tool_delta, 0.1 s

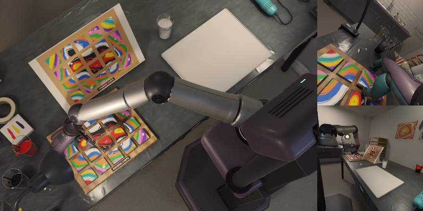R -365 1400 311, 0 100 0, -78 0 -62, 45, tips 15 16 124, 24 76 126, 7 76 126, -10 42 56, -22 42 51. Base. Camera 1448, 0 94 34, 100 0 0

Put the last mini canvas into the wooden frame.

R500499504500500500485t501515498i500492499m500493498r500500500l501499501
